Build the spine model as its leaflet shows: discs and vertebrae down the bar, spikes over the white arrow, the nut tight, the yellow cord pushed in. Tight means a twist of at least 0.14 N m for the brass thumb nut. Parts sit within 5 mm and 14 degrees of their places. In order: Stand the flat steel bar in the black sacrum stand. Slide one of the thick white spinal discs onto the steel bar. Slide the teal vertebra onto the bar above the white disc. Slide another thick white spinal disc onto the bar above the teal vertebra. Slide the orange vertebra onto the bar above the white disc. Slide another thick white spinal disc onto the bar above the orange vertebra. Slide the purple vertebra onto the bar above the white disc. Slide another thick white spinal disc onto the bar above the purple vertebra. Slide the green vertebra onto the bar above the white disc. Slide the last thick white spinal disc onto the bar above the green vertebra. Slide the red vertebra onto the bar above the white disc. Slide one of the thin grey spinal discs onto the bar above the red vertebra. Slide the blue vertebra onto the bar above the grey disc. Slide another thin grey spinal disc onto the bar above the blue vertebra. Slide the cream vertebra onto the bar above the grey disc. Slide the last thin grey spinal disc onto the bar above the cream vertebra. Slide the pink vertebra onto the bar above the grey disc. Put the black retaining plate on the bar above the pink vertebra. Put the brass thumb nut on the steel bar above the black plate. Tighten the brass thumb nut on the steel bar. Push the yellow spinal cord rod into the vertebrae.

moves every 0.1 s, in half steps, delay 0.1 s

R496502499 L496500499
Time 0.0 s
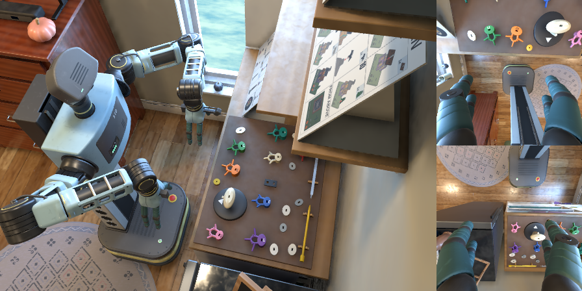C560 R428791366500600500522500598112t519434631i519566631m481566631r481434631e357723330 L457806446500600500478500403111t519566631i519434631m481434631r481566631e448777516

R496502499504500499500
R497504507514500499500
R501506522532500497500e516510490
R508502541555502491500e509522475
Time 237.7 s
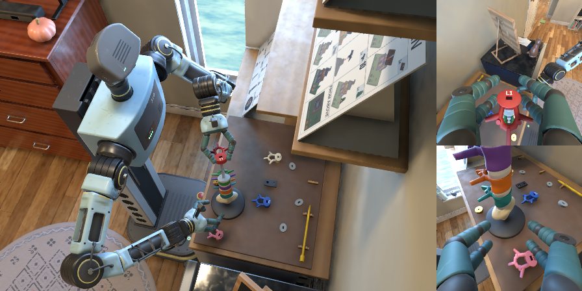C560 R465847378553564555572500430058t519463631i519537631m481537631r481463631e384768312 L479772396515559420402500481029t519523631i519477631m481475632r481525631e477800485

Lm500534486r500465485
Lm500534485
Lr500464484
Lm500535485
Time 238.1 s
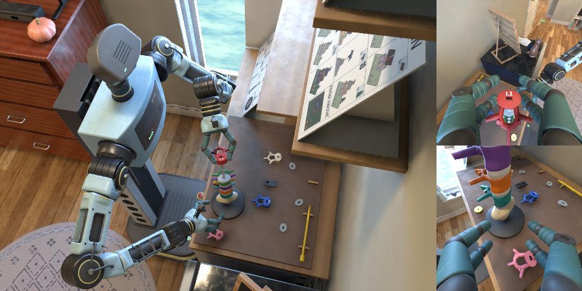C560 R465847378553564555572500430058t519463631i519537631m481537631r481463631e384768312 L479772395515559420402500481029t519523631i519477631m481475631r481525631e477800485

hold
Lm500536484r500463483
L499494502
L497488505
Lm500537483r500462483
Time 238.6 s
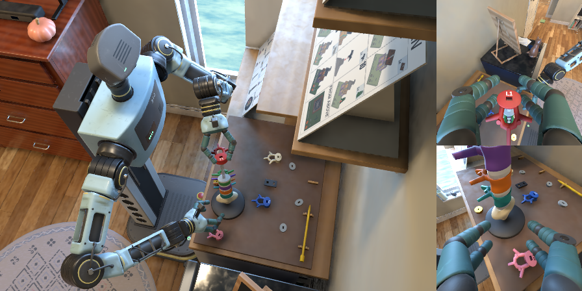C560 R465847378553564555572500430058t519463631i519537631m481537631r481463631e384768312 L479771395515559420402500481029t519523631i519477631m481475632r481525631e478800484

Lr500462482
hold
L499500504m500538482r500461482
Lr500461481
Lm500539482
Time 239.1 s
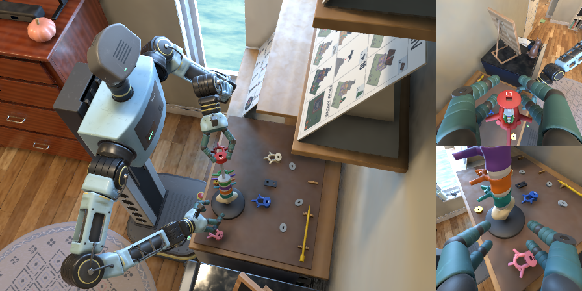C560 R465847378553564555572500430058t519463631i519537631m481537631r481463631e384768312 L479770396515559420402500481029t519523631i519477631m481475631r481525632e478800484

L497498505m500539481
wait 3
L499500502
hold
L499502502
L499504502
L499506502
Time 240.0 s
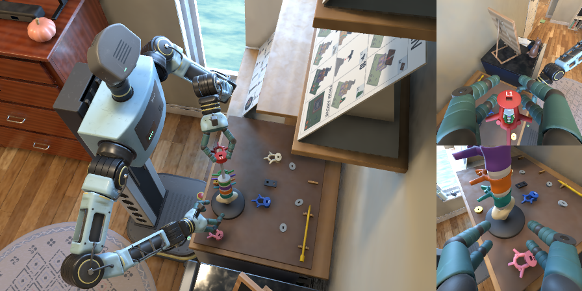C560 R465847378553564555572500430058t519463631i519537631m481537631r481463631e384768312 L479771396515559420402500481029t519523631i519477631m481475631r481525632e478800485

L499508502
L499510504
L497510505
L497510503
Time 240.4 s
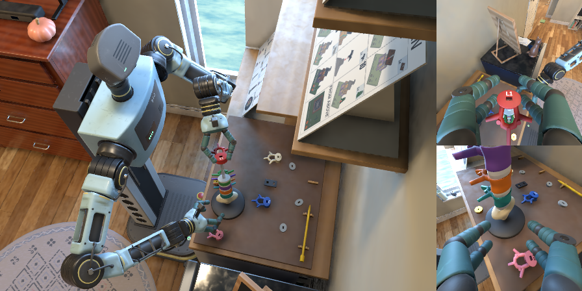C560 R465847378553564555572500430058t519463631i519537631m481537631r481463631e384768312 L479772396515559420402500481029t519523631i519477631m481475631r481525632e477801486

L497510503
L499510502
L499512502
L499512502
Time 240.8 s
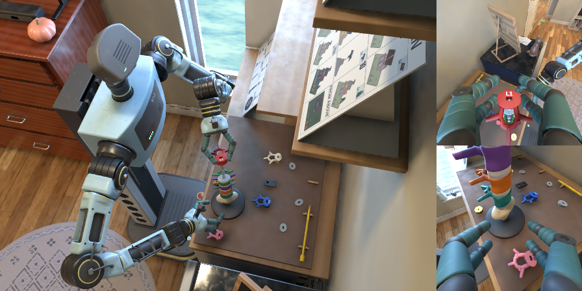C560 R465847378553564555572500430058t519463631i519537631m481537631r481463631e384768312 L479774396515559420402500481029t519523631i519477631m481475631r481525632e476802487

L499512502
L499510502
L499510502
L499510502
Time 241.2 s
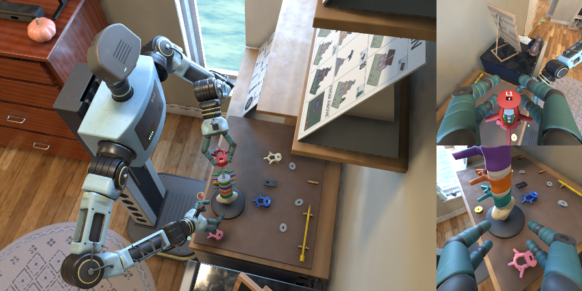C560 R465847378553564555572500430058t519463631i519537631m481537631r481463631e384768312 L479777396515559420402500481029t519523631i519477631m481475631r481525632e475803488

L499508504
hold
L497502503
hold
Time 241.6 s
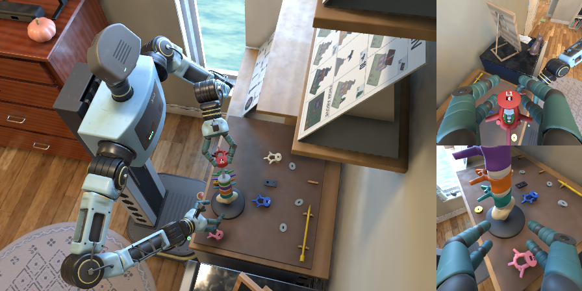C560 R465847378553564555572500430058t519463631i519537631m481537631r481463631e384768312 L479778396515559420402500481029t519523631i519477631m481475631r481525632e474804489

hold
hold
L499520504
L499546504
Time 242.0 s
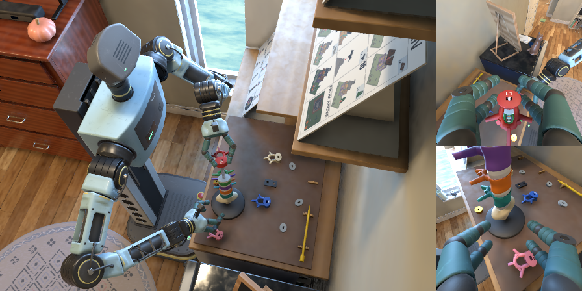C560 R465847378553564555572500430058t519463631i519537631m481537631r481463631e384768312 L479779396515559420402500481029t519523631i519477631m481475631r481525632e474805489

L501582502
L499606502
L499608502
L497592503
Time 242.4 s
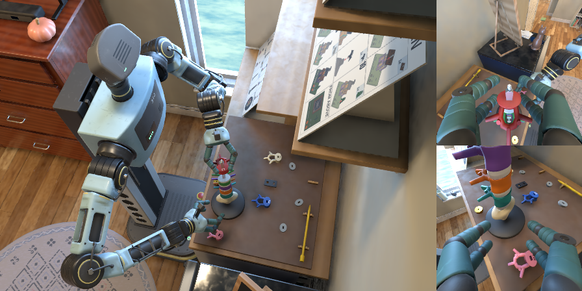C560 R465847378553564555572500430058t519463631i519537631m481537631r481463631e384768312 L479796396515559420402500481029t519523631i519477631m481475631r481525632e466811499

L499562502
L499536502
hold
L499506502
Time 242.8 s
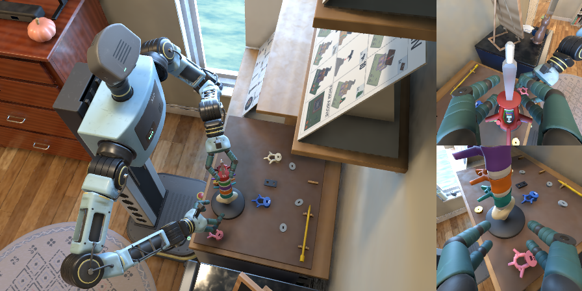C560 R465847378553564555572500430058t519463631i519537631m481537631r481463631e384768312 L479804396515559420402500481029t519523631i519477631m481475631r481525632e461814503

hold
hold
hold
Rt500505500i500495500m500495500r500505500 Lt500512500i500488500m500529487r500471487
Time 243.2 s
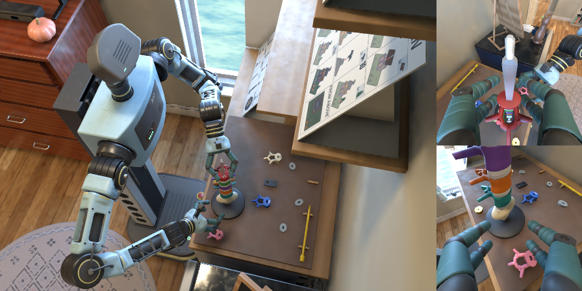C560 R465847378553564555572500430058t519463631i519537631m481537631r481463631e384768312 L479804396515559420402500481029t519523631i519477631m481475631r481525632e461814503

Lt500514500i500486500m500526488r500474488
Rt500505500m500495500r500505500 Lm500524489r500476489
Rt500502500 Lm500522490r500478490
Rt500505499i500492499m500492499r500508499 Lm500520491r500480491
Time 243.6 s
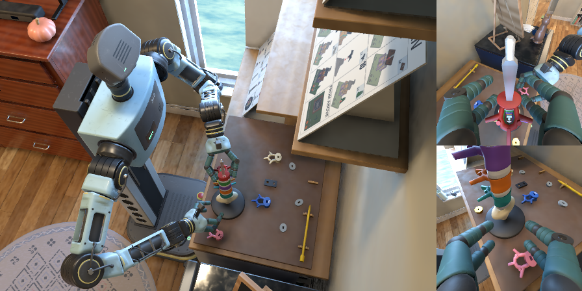C560 R465847378553564555572500430048t519468631i519533631m481533631r481467631e384768312 L479805396515559420402500481055t519536631i519465631m481475630r481525630e461814503

Rt500502500i500496500m500497500r500503500 Lm500518492r500482492
Rt500506499i500491499m500492499r500508499 Lm500517493r500483493
Rt500498500i500502500m500502500r500498500 Lm500515495r500485494
Lm500513496r500487496
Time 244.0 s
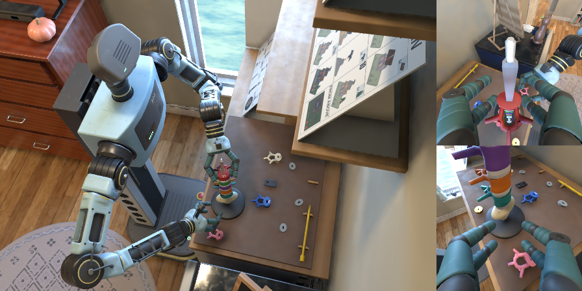C560 R465847378553564555572500430038t519472630i519526631m481527630r481473631e384768312 L479805395515559420402500481056t519536631i519464631m481474629r481526629e461814503

Lm500511497r500489497
Lm500509498r500490498
Lm500507499r500492498
Lm500505499r500494499
Lm500504500r500496500
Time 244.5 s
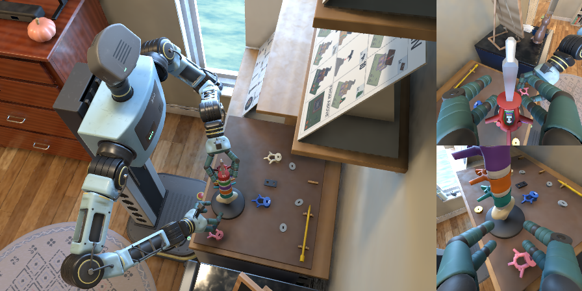C560 R465847378553564555572500430045t519469631i519530631m481530631r481470631e384768312 L479805396515559420402500481056t519536631i519464631m481474629r481526629e461814503

Lm500502500r500498500
Lm500500501r500499500
Lm500498501r500501501
Lm500497501r500502501
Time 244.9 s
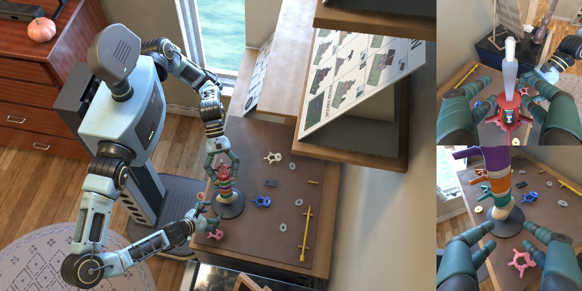C560 R465847378553564555572500430045t519469631i519530631m481531631r481470631e384768312 L479804396515559420402500481056t519536631i519464631m481472630r481527630e461814503

Lm500496500r500504501
Lm500494500r500506501
Lm500494500r500507500
Lm500495500r500506500
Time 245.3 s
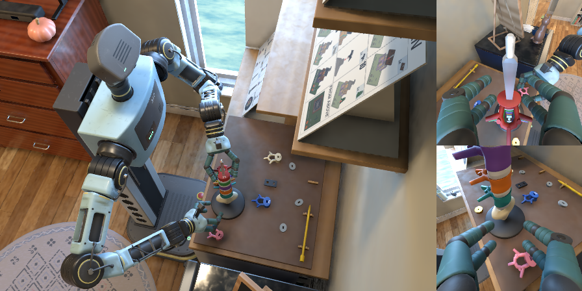C560 R465847378553564555572500430045t519469631i519530631m481531631r481470631e384768312 L479804396515559420402500481056t519536631i519464631m481468631r481531631e461814503

R510500497500504500500 L497494513499504498500
R529504491499508498500 L494484531500514500500
R559508481499516496500 L490470556500530500500
R591512470500526494500 L488454582500544500500
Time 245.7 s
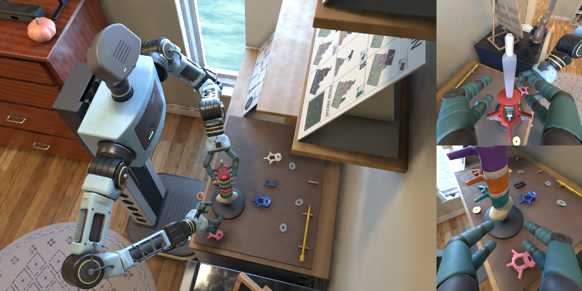C560 R468847377555564553570499428045t519469631i519530631m481531631r481470631e384772313 L478803399511559420401500486056t519537631i519464631m481464631r481536631e462812507

R614514462500534494500 L493442601506544500500
R628516458500540492500 L506432612521532501500
R634516459500546492500 L527458603527512501500
R635516465502552491500 L546510581527490501500
